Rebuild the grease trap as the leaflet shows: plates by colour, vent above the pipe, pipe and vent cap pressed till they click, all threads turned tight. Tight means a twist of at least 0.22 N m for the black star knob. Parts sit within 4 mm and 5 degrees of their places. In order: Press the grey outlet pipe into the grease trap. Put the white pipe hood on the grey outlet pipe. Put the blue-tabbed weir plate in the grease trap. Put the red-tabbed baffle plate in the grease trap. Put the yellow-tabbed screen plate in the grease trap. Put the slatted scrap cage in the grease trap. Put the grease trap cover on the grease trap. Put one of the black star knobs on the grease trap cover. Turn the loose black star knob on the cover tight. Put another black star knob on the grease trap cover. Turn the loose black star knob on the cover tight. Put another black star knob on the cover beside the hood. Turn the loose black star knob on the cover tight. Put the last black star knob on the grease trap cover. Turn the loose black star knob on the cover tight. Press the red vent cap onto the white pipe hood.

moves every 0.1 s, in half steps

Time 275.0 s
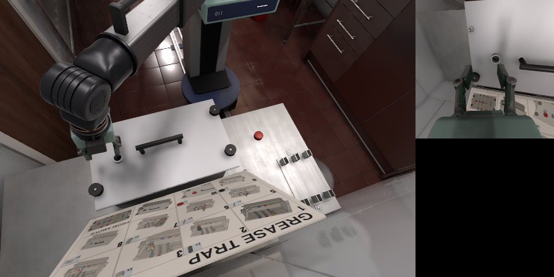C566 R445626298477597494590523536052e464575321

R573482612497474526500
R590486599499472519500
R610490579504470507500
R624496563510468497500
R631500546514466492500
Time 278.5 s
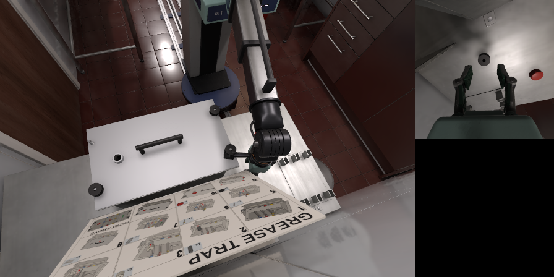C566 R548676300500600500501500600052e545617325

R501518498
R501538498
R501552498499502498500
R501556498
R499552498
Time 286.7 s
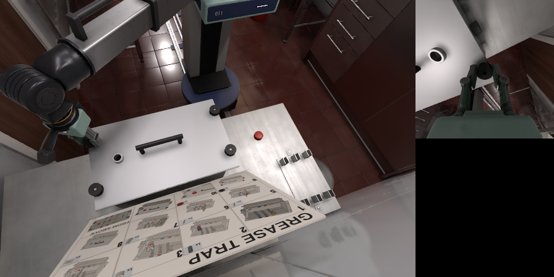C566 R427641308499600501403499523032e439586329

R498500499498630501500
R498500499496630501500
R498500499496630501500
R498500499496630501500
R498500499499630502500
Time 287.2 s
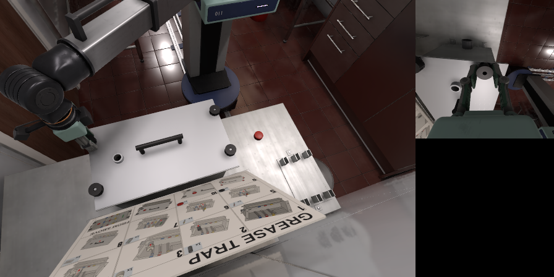C566 R427641308500600501464499593032e439586329

R498500499499630502500
R498500499497630503500
R496500499497630503500
R496500499499630502500
R496500501499630502500
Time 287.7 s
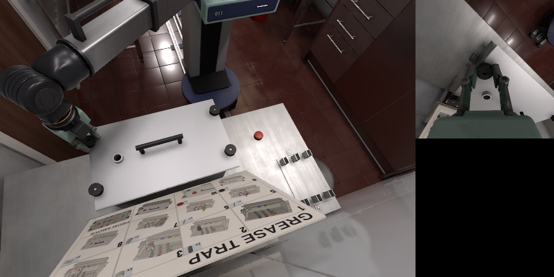C566 R427641308500600501557499582032e439586329

R498500501499630502500
R498500501499628502500
R498500501499628504500
R498500501499630504500
R498500501499624504500
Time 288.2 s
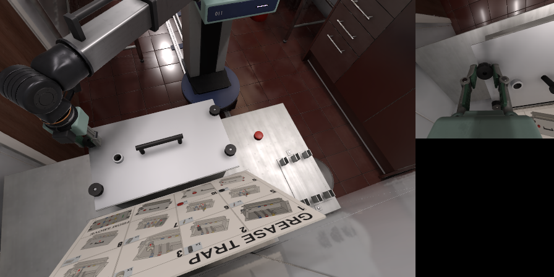C566 R427641308501600500600499499032e438586329

R498500501499586504500
R498500501501544504500
hold
R498500501501504504500
hold
hold
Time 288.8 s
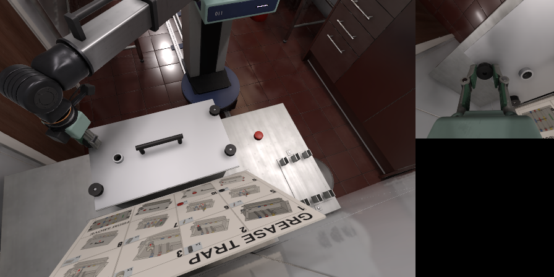C566 R427641308500600500596499470032e438586330

R498500501501492504514
R498500501501476504500
R498500501501440504500
R500498500501402502500
R502498499501378502500
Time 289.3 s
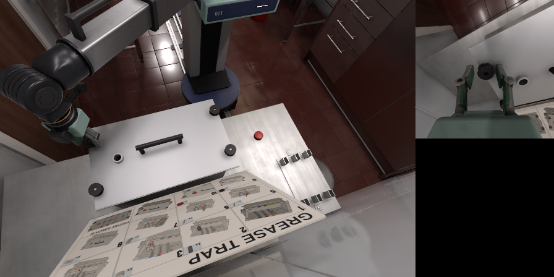C566 R426641308499600500600501500046e439586330

R502500499502368499500
R500500500502366499500
R500500500502366499500
R500500500500366500500
R500500500500366500500
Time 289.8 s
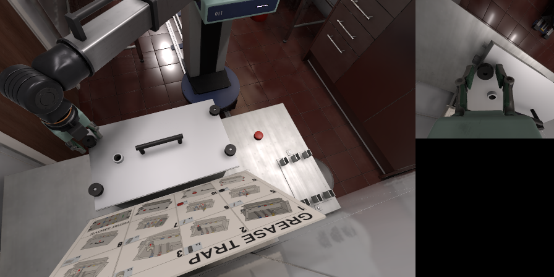C566 R426641308499600500554500584046e439586329

R500500500500366500500
R500500500502366499500
R500500500502366499500
R500500500502366499500
R500500500500366500500
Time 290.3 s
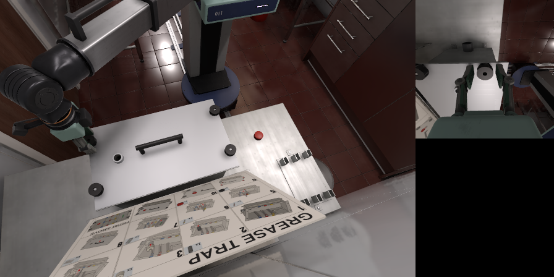C566 R426641308499600500457499590046e439586329

R500500500500366500500
R500500500500366500500
R500500500502366499500
R500500500502366499500
R500500500502366501500
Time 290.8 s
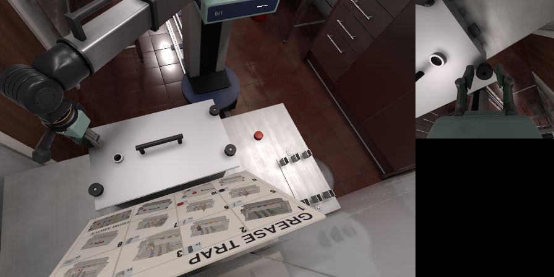C566 R426641308500600500401500512046e439586329

R500500500500366500500
R500500500500366500500
R500500500500366500500
R500500500500366500500
R500500500502366499500
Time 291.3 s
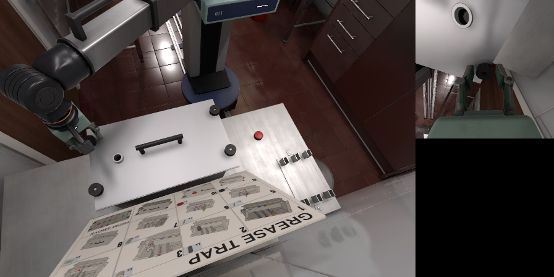C566 R426641308499600500430499429046e439586330

R500500500502366499500
R500500500502366499500
R500500500500366500500
R500500500500366500500
R500500500500374500500
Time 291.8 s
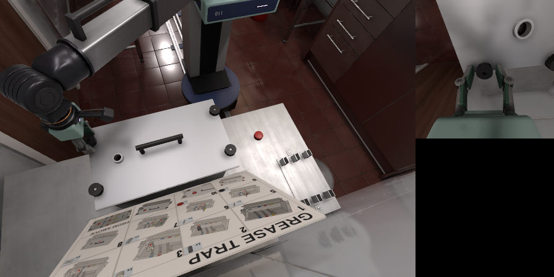C566 R426641308499600500523500403046e439586329

R500502500500414500500
R500502500500466500460
R500502500500534500460
R500500500500588500460
R500500500500620500500
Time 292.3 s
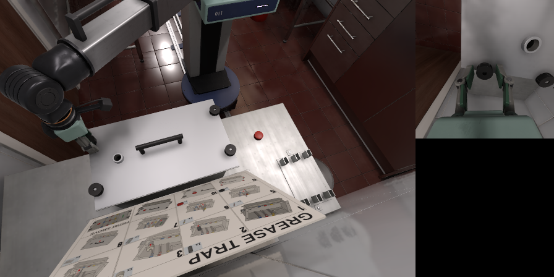C566 R426641308499600500546500411046e439586329

R500500500498632501500
R500500500498634501500
R500500500498636501500
R500500500500636500465
R501500498500636500500
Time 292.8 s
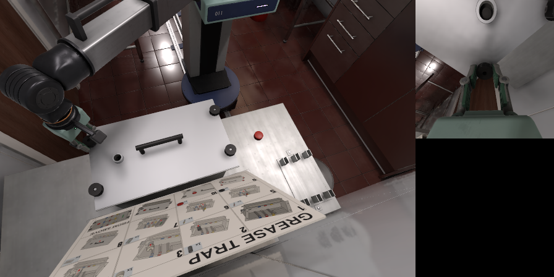C566 R426641308499600500449500414032e439586330

R501500498498634501500
R501500498498634501500
R499500496498636501500
R499500496498636501500
R499500496498636501500
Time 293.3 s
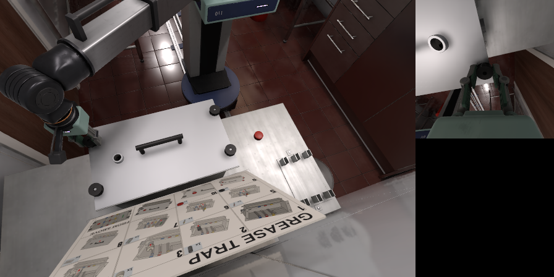C566 R427641308500600501401500488032e439586329

R499500496499636502500
R499500496499636502500
R499500496499636502500
R497500497499636502500
R497500497499636502500
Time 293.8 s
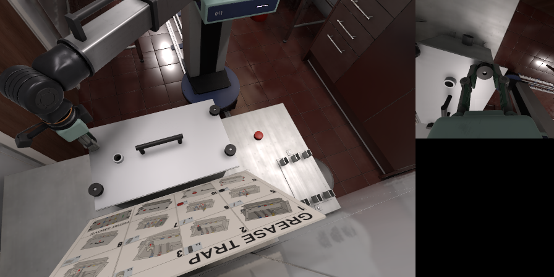C566 R427641308500600501446500584032e439586329

R497500497499636502500
R497500497499636502500
R497498497499636502500
R498498499499634502500
R498498499499634502500
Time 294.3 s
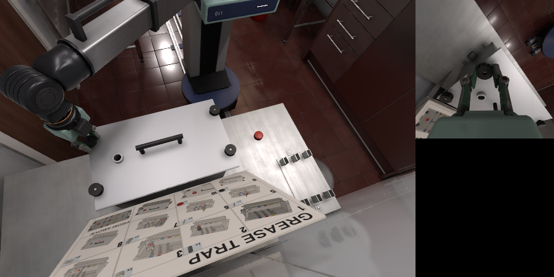C566 R427641308500600500543500590032e439586330

R498498499499636502500
R498498499499636502500
R498498499499636502500
R498498501499636502500
R498498501499628502500
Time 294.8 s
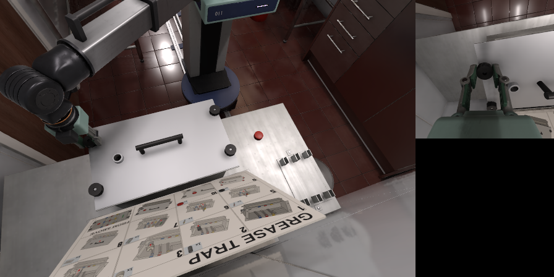C566 R427641308500600500598500520032e439586329

R498498501501590502500
R498498501501548502500
hold
R500498500
hold
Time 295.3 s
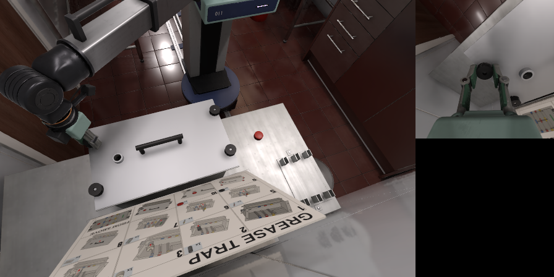C566 R427641308500600500595500470032e439586329

R500498500501498502514
R500498500501490502500
R500498500501476502500
R500498500501440502500
R500500500500404500500
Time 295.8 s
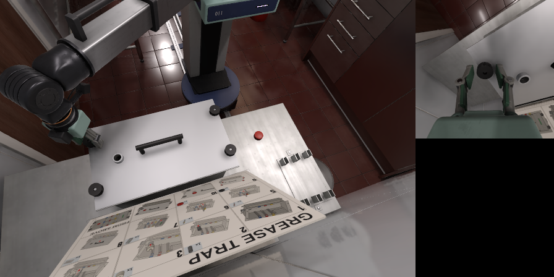C566 R426641308499600500600501492046e439586329

R500500500500378500500
R500500500502370499500
R500502500502368499500
R500502500502366499500
R500500500500366500500
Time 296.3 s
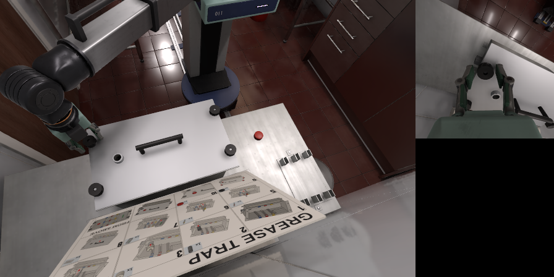C566 R426641308499600500562500578046e439586329

R500500500500366500500
R500500500500366500500
R500500500502366499500
R500500500502366499500
R500500500502366499500
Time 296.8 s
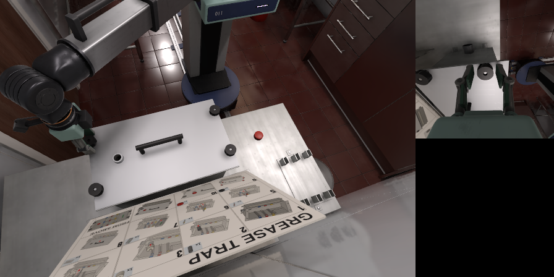C566 R426641308499600500477500597046e439586329

R500500500502366499500
R500500500500366500500
R500500500500366500500
R500500500500366500500
R500500500502366499500
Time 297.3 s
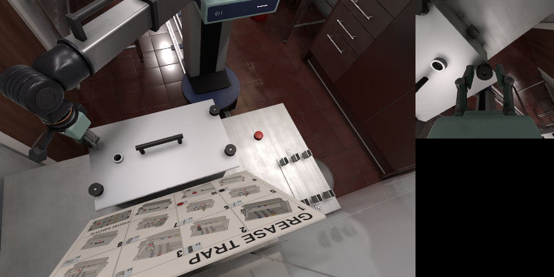C566 R426641308499600500402499522046e439586329

R500500500502366499500
R500500500502366499500
R500500500500366500500
R500500500500366500500
R500500500500366500500
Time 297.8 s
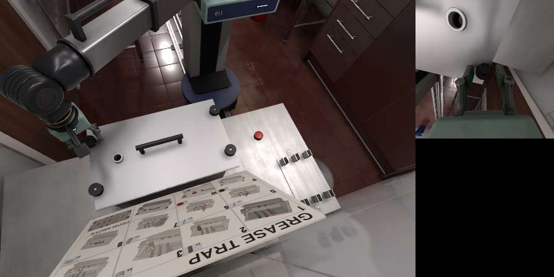C566 R426641308500600500429500429046e439586329

R500500500500366500500
R500500500500366500500
R500500500500366500500
R500500500501366502500
R500500500501366502500
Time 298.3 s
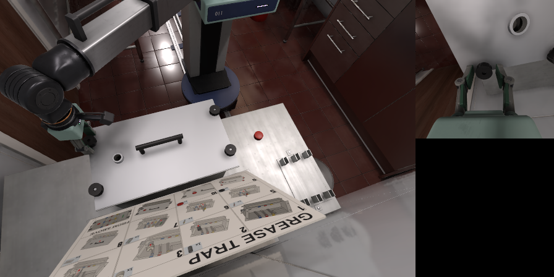C566 R426641308499600500523500403046e439586329

R500500500502374499500
R500500500502414499500
R500502500500466500460
R500502500500534500460
R500500500500586500460
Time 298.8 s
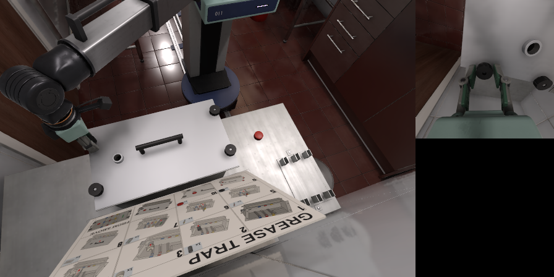C566 R426641308499600500553501415032e439586329

R500500500500620500463
R501500498498632501500
R501500498498636501500
R501500498498636501500
R501500498498636501500
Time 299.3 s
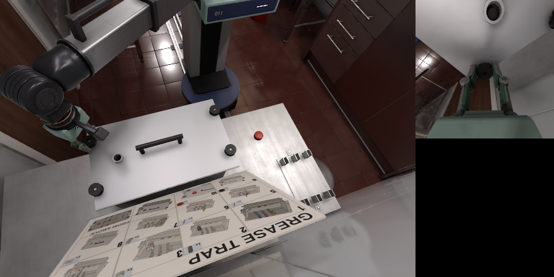C566 R426641308500600501459501409032e439586329

R501500498498636501500
R501500496499636502500
R501500496497636503500
R501500496497636503500
R501500496497636503500
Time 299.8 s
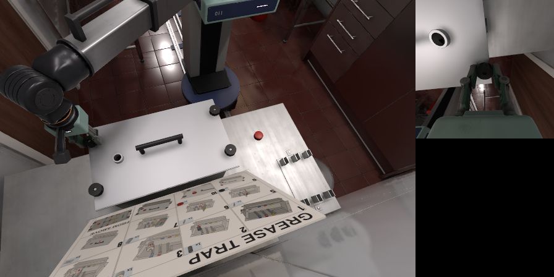C566 R427641308500600501403500478032e439587329

R499500496499636502500
R498500494499636502500
R498498494499636504500
R498498494499636504500
R498498494499636504500
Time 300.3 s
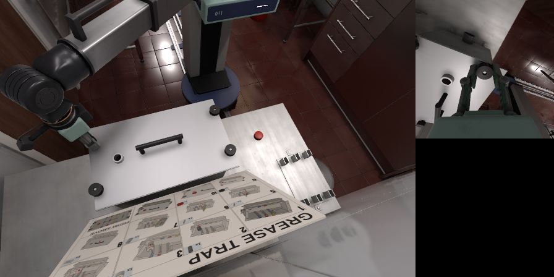C566 R427641308501600500430500571032e439587330

R499498496499636504500
R497498497501636502500
R497498497501636502500
R497498497501636502500
R497498497501636502500
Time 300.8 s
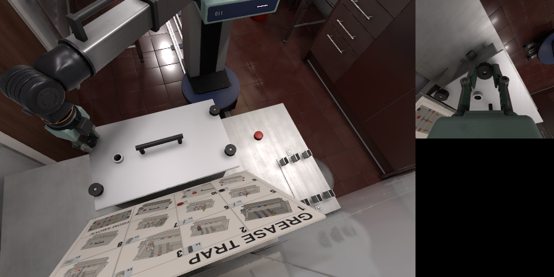C566 R427641308500600500534500594032e439587330

R497498497501636502500
R498498499501636502500
R498498499499636502500
R498498499498636501500
R498498499498636501500
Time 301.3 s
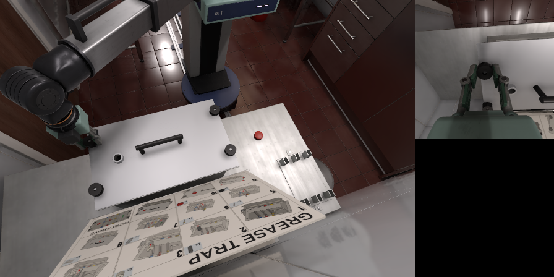C566 R427641308500600500598500520032e439587329

R498498501499628502500
R498498501501590502500
R500498500
R500498500501516502500
hold
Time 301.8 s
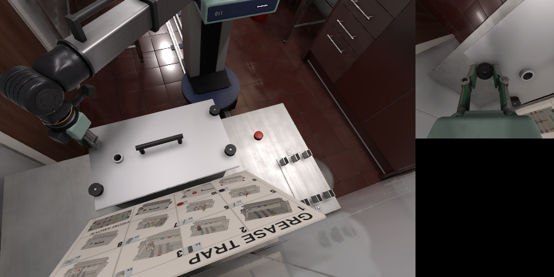C566 R427641308500600500596500470032e439587329

hold
hold
R500498500501490502514
R500498500501476502500
R500498500501440502500
R500498500501404502500
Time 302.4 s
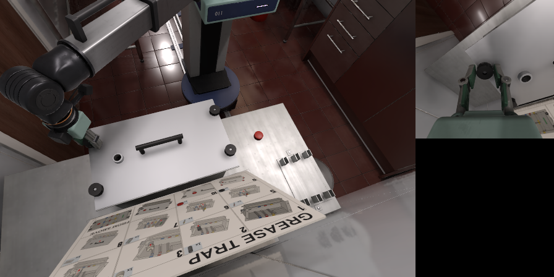C566 R426641308499600500599501484046e439586329

R500500500500378500500
R500500500502370499500
R500500500502368499500
R500500500502366499500
R500500500500366500500
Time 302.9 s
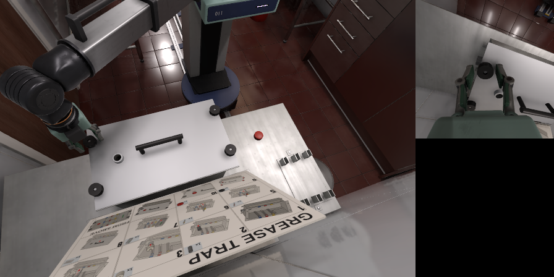C566 R427641308499600500577500564046e439586329

R500500500500366500500
R500500500500366500500
R500500500502366499500
R500500500502366499500
R500500500502366499500
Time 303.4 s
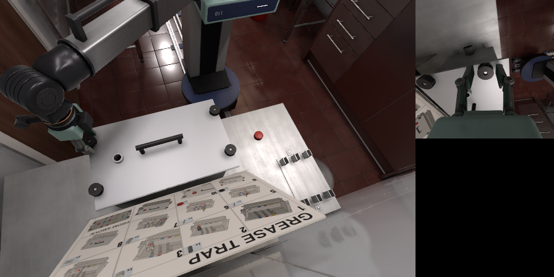C566 R427641308499600500477500597046e439586329

R500500500502366499500
R500500500500366500500
R500500500500366500500
R500500500500366500500
R500500500502366499500
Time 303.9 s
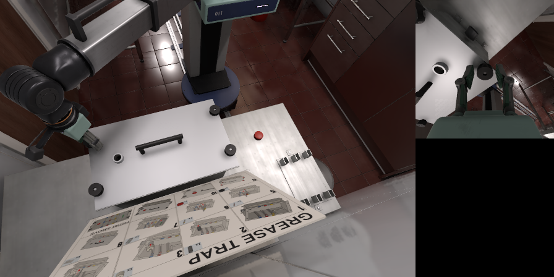C566 R427641308499600500405500532046e439586329

R500500500502366501500
R500500500502366499500
R500500500500366500500
R500500500500366500500
R500500500500366500500
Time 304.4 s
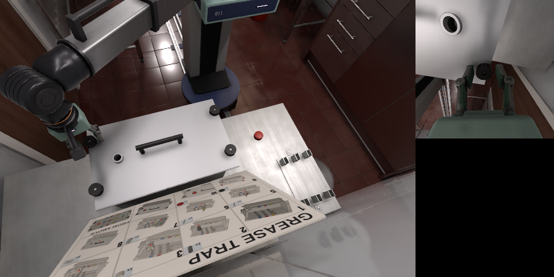C566 R427641308499600500423500437046e439586329

R500500500502366499500
R500500500502366499500
R500500500500366500500
R500500500500366500500
R500500500500366500500
